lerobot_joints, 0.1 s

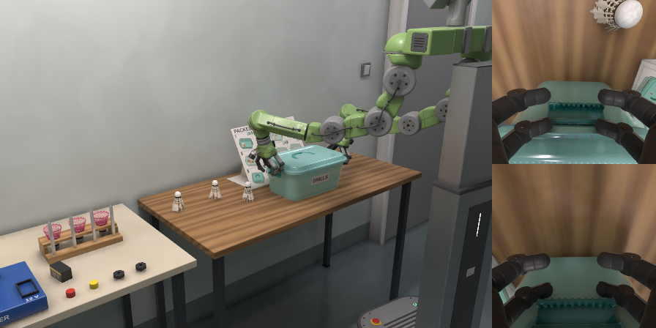R joints -23 19 30 48 53 -113 -126, 549 76 83, -3 29 -96, -99 -12 0, 46, tips 18 -31 131, 18 31 130, -18 32 131, -18 -32 131. L joints 41 21 41 37 143 138 -82, 498 472 128, 4 -29 -96, 99 13 1, 47, tips 19 31 131, 18 -31 131, -18 -31 131, -18 31 131. Torso joints 774. Base. Camera -1054 1473 791, 83 -46 -32, -49 -87 -1
{"right_j1.pos": -22.8, "right_j2.pos": 19.5, "right_j3.pos": 29.9, "right_j4.pos": 48.3, "right_j5.pos": 53.4, "right_j6.pos": -113.2, "right_j7.pos": -125.6, "right_grip.pos": 37, "right_thumb_x.pos": 18.5, "right_thumb_y.pos": -31.3, "right_thumb_z.pos": 130.5, "right_index_x.pos": 18.4, "right_index_y.pos": 31.2, "right_index_z.pos": 130.3, "right_middle_x.pos": -18.4, "right_middle_y.pos": 31.9, "right_middle_z.pos": 130.9, "right_ring_x.pos": -18.4, "right_ring_y.pos": -31.8, "right_ring_z.pos": 131.1, "left_j1.pos": 40.5, "left_j2.pos": 20.6, "left_j3.pos": 41.5, "left_j4.pos": 37.3, "left_j5.pos": 142.6, "left_j6.pos": 138.0, "left_j7.pos": -82.3, "left_grip.pos": 37, "left_thumb_x.pos": 18.7, "left_thumb_y.pos": 31.2, "left_thumb_z.pos": 130.6, "left_index_x.pos": 18.4, "left_index_y.pos": -31.4, "left_index_z.pos": 130.8, "left_middle_x.pos": -18.4, "left_middle_y.pos": -31.1, "left_middle_z.pos": 130.9, "left_ring_x.pos": -18.4, "left_ring_y.pos": 31.3, "left_ring_z.pos": 130.7, "t1.pos": 774.0, "forward.pos": 0.0, "left.pos": 0.0, "turn_left.pos": 0.0}

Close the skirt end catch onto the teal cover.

{"right_j1.pos": -21.7, "right_j2.pos": 18.3, "right_j3.pos": 31.5, "right_j4.pos": 49.1, "right_j5.pos": 54.7, "right_j6.pos": -115.4, "right_j7.pos": -125.2, "right_grip.pos": 37, "right_thumb_x.pos": 18.5, "right_thumb_y.pos": -31.3, "right_thumb_z.pos": 130.5, "right_index_x.pos": 18.4, "right_index_y.pos": 31.6, "right_index_z.pos": 130.5, "right_middle_x.pos": -18.4, "right_middle_y.pos": 31.5, "right_middle_z.pos": 130.7, "right_ring_x.pos": -18.4, "right_ring_y.pos": -31.8, "right_ring_z.pos": 131.1, "left_j1.pos": 40.5, "left_j2.pos": 20.6, "left_j3.pos": 41.5, "left_j4.pos": 37.3, "left_j5.pos": 142.6, "left_j6.pos": 138.0, "left_j7.pos": -82.3, "left_grip.pos": 37, "left_thumb_x.pos": 18.7, "left_thumb_y.pos": 31.3, "left_thumb_z.pos": 130.6, "left_index_x.pos": 18.4, "left_index_y.pos": -31.7, "left_index_z.pos": 131.2, "left_middle_x.pos": -18.4, "left_middle_y.pos": -31.0, "left_middle_z.pos": 131.0, "left_ring_x.pos": -18.4, "left_ring_y.pos": 31.1, "left_ring_z.pos": 130.6, "t1.pos": 774.1, "forward.pos": 0.2, "left.pos": -0.1, "turn_left.pos": 0.0}
